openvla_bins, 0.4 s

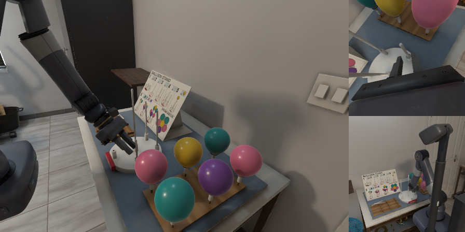R -160 119 615, 65 73 21, -20 43 -88, 26. Base. Camera 1340, 5 -89 -45

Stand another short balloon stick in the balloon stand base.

97 93 161 144 145 149 59 128 128 128
